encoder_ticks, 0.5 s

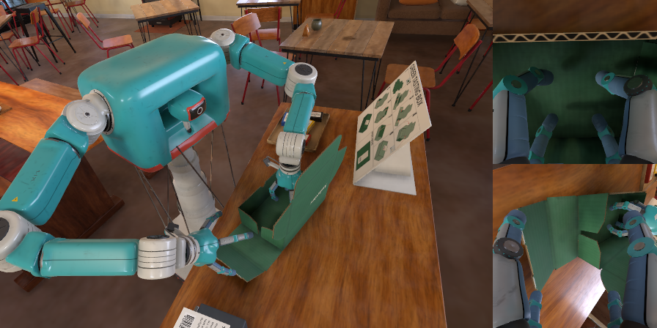R joints 46 71 -50 102 119 -57 -17, 452 -239 109, 5 72 -69, 74 44 51, 126, tips 0 -73 123, 72 0 123, 0 73 123, -73 0 123. L joints 76 23 -76 80 78 -82 22, 470 42 24, 0 0 -100, -65 76 0, 65, tips 0 39 123, 40 0 123, 0 -39 123, -40 0 123. Torso joints 406. Base. Camera 768 -484 719, -49 56 -67, 79 60 -8
2567,2856,1482,3207,3397,1401,1854,126,0,-73,123,72,0,123,0,73,123,-73,0,123,2916,2311,1178,2957,2932,1112,2298,65,0,39,123,40,0,123,0,-39,123,-40,0,123,406,0,0,2048

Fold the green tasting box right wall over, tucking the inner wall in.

2540,2862,1478,3173,3387,1385,1805,126,0,-73,123,73,0,124,0,72,124,-73,0,123,2903,2298,1153,2928,2926,1145,2285,65,0,39,123,40,0,123,0,-39,123,-39,0,123,406,0,0,2048
